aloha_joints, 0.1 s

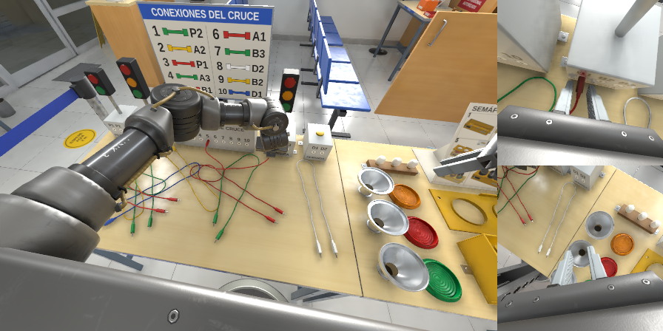R joints 144 71 -124 127 -68 18 -76, 442 -374 297, 30 30 -91, 71 -71 0, 26. L joints 84 -1 -102 71 -66 -34 -20, 659 6 61, 55 1 -84, 2 -100 0, 25. Torso joints 726. Base. Camera 125 12 616, 62 10 -78, 16 -99 0
[1.467, -0.014, -1.783, 1.241, -1.153, -0.586, -0.345, 0.22, 2.507, 1.235, -2.169, 2.217, -1.195, 0.322, -1.319, 0.24, 0.726, 0.000, 0.000, 0.000]

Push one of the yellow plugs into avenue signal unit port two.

[1.513, 0.010, -1.746, 1.372, -1.272, -0.599, -0.213, 0.22, 2.506, 1.236, -2.169, 2.219, -1.194, 0.320, -1.318, 0.24, 0.727, 0.000, 0.000, 0.000]
